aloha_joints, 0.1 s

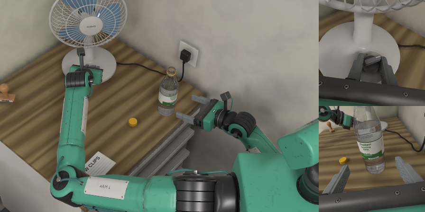R joints 25 -3 -46 103 -161 45 0, 566 211 973, 56 79 -25, 82 -58 -1, 91. L joints 32 53 -19 76 -113 41 -14, 765 554 940, 85 -14 -51, -16 -99 0, 31. Torso joints 644. Camera -458 429 2150, 65 -8 -75, -2 -100 8
[0.564, 0.921, -0.334, 1.327, -1.964, 0.709, -0.253, 0.28, 0.439, -0.047, -0.811, 1.801, -2.802, 0.793, 0.003, 0.83, 0.644]

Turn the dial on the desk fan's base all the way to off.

[0.540, 0.900, -0.327, 1.403, -2.266, 0.719, 0.084, 0.25, 0.440, -0.046, -0.811, 1.801, -2.802, 0.793, 0.003, 0.83, 0.644]
